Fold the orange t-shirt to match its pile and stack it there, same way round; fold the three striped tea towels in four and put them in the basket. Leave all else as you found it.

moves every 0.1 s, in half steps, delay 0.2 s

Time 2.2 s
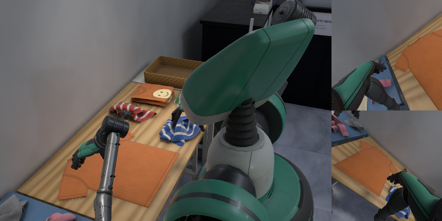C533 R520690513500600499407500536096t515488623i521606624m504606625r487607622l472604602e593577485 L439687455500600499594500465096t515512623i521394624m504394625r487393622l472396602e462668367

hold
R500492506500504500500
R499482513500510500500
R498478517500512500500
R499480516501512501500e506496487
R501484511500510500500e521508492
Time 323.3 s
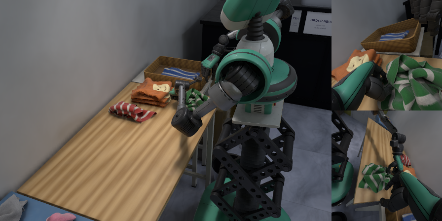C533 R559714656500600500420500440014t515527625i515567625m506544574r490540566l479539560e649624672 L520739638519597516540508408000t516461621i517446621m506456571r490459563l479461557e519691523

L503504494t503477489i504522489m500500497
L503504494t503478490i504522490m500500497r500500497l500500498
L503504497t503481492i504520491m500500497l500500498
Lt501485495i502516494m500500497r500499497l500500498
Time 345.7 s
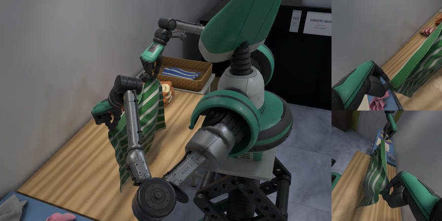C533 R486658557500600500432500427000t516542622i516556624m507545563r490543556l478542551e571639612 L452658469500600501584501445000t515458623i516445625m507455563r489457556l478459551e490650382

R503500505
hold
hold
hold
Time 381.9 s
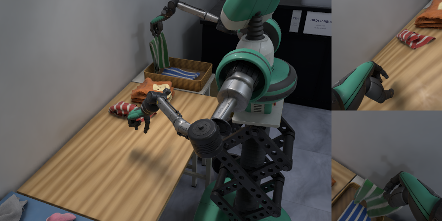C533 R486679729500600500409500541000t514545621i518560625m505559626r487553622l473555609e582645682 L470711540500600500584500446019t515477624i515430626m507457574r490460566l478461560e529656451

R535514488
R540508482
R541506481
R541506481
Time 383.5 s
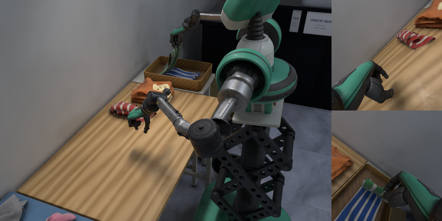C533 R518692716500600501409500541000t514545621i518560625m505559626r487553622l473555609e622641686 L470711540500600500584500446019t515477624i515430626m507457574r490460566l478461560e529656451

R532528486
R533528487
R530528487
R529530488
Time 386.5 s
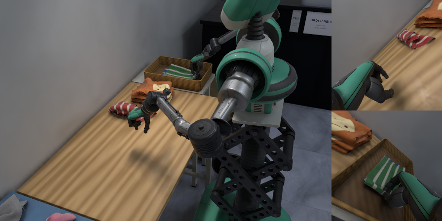C533 R545730705500600500409500541000t514545622i520559626m505560626r487554622l473555609e635632682 L470711540500600500584500446019t515477624i515430626m507457574r490460566l478461560e529656451

R503498500t501489503i501501500m499500500r501506499l500506500
R503494500t500484503i501507500m500506500r500508500l500508500e508502497
R501490499t500493501i501504500m500503500r500503500l500505500
R501488499t500493500i500506500m500506500r500506500l500507500
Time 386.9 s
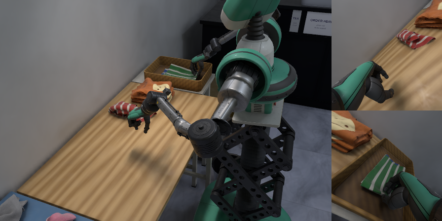C533 R546729705500600500409500541016t515531625i521562625m504562625r488563621l472564609e636632681 L470711540500600500584500446019t515477624i515430626m507457574r490460566l478461560e529656451

R504488498t500500499i500501500m500501500r500501500l500502500
R503488500t500495500i500505500m500505500r500506500l500506500
R501488499t500498500i500502500m500503500r500503500l500503500
R501488499t500494500i500506500m500506500r500506500l500506500
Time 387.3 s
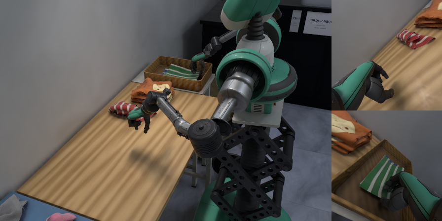C533 R546727705500600500409500541022t515528624i521566625m504565625r488566621l472568609e637631681 L470711540500600500584500446019t515477624i515430626m507457574r490460566l478461560e529656451

R501488499t500496500
hold
R500496500
hold
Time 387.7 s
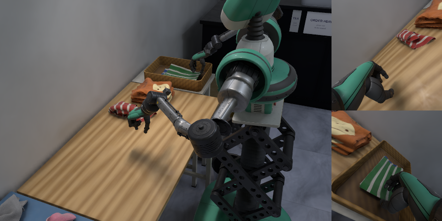C533 R546725705500600500409500541033t515523624i521571625m504571625r488572621l472574609e638630680 L470711540500600500584500446019t515477624i515430626m507457574r490460566l478461560e529656451

hold
R501486499
R500470497t500502500i500498500m500498500r500498500l500498500
R495452493t500504500i500499500m500499500
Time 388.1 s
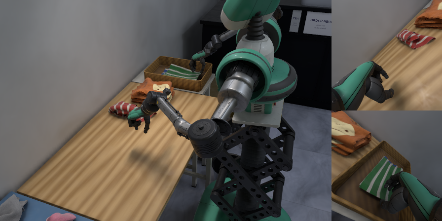C533 R546723705500600500409500541034t515522624i521571625m504571625r488572621l472574609e638629680 L470711540500600500584500446019t515477624i515430626m507457574r490460566l478461560e529656451

R492442488500498500500t501512498i500495499m500497499
R487440478t500502500i500499500m500499500
R481444467500496500500t500498500
R478448462
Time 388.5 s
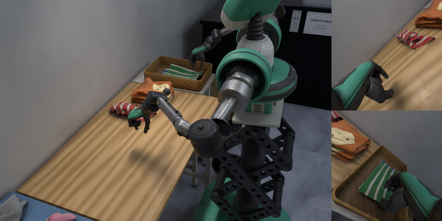C533 R544711701500600500408500540024t515529624i521568625m504569625r488570621l472572609e641625678 L470711540500600500584500446019t515477624i515430626m507457574r490460566l478461560e529656451

R478450459500496500500
R476450457
R475452459499496499500
R480456463
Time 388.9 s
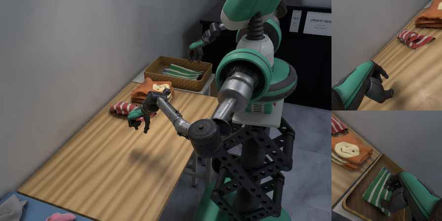C533 R540702693500600501407500538029t515525624i521569625m504569625r488570621l472572609e642623677 L470711540500600500584500446019t515477624i515430626m507457574r490460566l478461560e529656451

R483462468499498501500
R486472477499498501500
R489480482500498500500
R495490490
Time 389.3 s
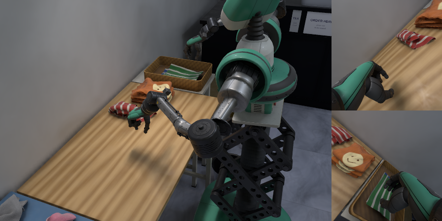C533 R537693686500600500407500536029t515525624i521569625m504569625r488570621l472572609e642624677 L470711540500600500584500446019t515477624i515430626m507457574r490460566l478461560e529656451

hold
hold
Rt500499501i500502501
R500498500t500491502i499511502m500493496r500495498l501498500
Rt500478502i497524502m501478478r501481486l503486495
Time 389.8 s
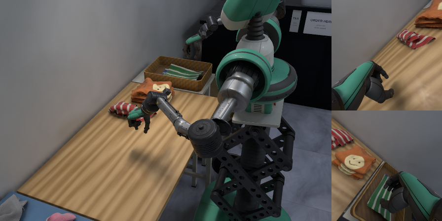C533 R536692685500600500407500536031t515524624i521570626m504569625r488570621l472572609e642624677 L470711540500600500584500446019t515477624i515430626m507457574r490460566l478461560e529656451

Rt500469499i495530499m502477462r502471466l506473482
R500500500t500472497i495525496m503485459r502477455l507469460
Rm502495471r501489463l504480460
Rm500498486r501498481l501494470
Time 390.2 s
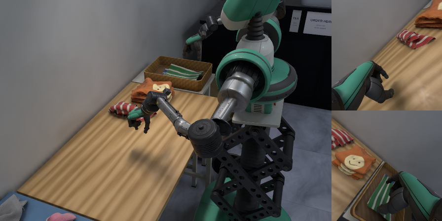C533 R536692685500600500407500536062t515496625i517600626m506545589r489541589l478544591e642624677 L470711540500600500584500446019t515477624i515430626m507457574r490460566l478461560e529656451

Rm500499494
Rr500500498l500501496
Rm500500499r500500498l500500498
R497500497500498500500t501508501i500498500r500501496l500501499
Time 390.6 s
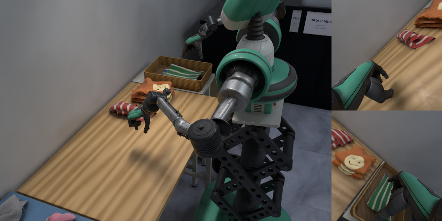C533 R536692685500600500407500536069t515488623i515601625m506544574r490540570l479539561e642624677 L470711540500600500584500446019t515477624i515430626m507457574r490460566l478461560e529656451

R491500486500492500500t501513501i500492500
R483502471500486500500t500516501i500490500
R472502453500480500500t500513500
R464502441500474500500t500513500i500492499
R461504436500472500500t500514500i500489500
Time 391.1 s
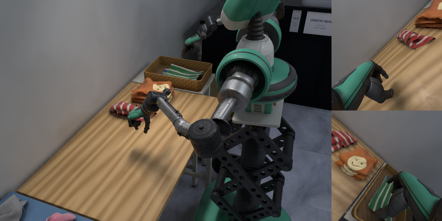C533 R533692681500600500404500529050t515502624i515591626m506544574r490540566l479539560e639626679 L470711540500600500584500446019t515477624i515430626m507457574r490460566l478461560e529656451

R460504434499472499500t500513500i500488500
R461504436499472499500t500511500i500488500
R461504436499470501500t500504500
R461502436499470501500t500507499i500491499m500500499r500500499l500500499
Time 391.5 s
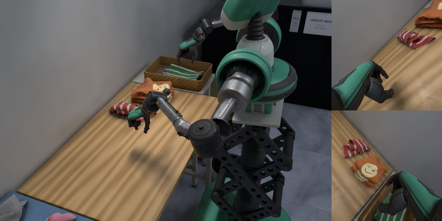C533 R524693665501600500400501506026t515519624i515578626m506544574r490540566l479539560e630635683 L470711540500600500584500446019t515477624i515430626m507457574r490460566l478461560e529656451

R460502437500472500500t500498500i500498500m500499500
R460504437500472500500t500502500i500497500m500500501
R460508440500472500500t501511498i501488498m500500499r500500499
R459514441500470500500t500501500i500498500m500501500r500500501l501500501e436540502
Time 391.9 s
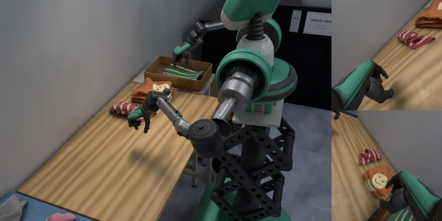C533 R517694653500600500401500487020t515522624i515572625m506543574r490540566l478539559e619645686 L470711540500600500584500446019t515477624i515430626m507457574r490460566l478461560e529656451

R457520446500470500500t500508499i500492499m500500499r499500500l501500500
R455524449501470499500t499495501i499505501m500500501r500500501
R453528450501470499500
R453528450501470499500
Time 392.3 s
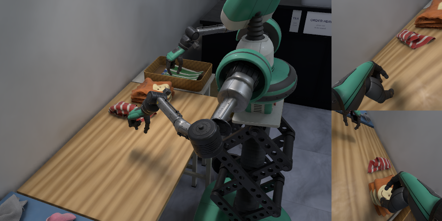C533 R508697641501600500406501465011t515528624i516565625m506544573r490540566l479539559e604654685 L470711540500600500584500446019t515477624i515430626m507457574r490460566l478461560e529656451

R455528451501470499500
R455528451501468499500
R453528450501468499500
R453528450501470499500
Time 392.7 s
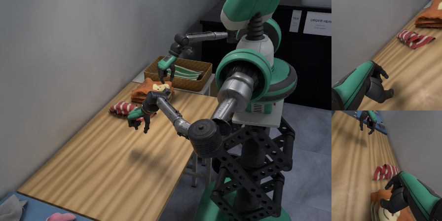C533 R498704630503600502417503445017t515524624i515569625m506544574r490540566l479539559e589662680 L470711540500600500584500446019t515477624i515430626m507457574r490460566l478461560e529656451

R455530451500470500500
R458534457501472499500
R463540464501474499500
R467552473503476500500
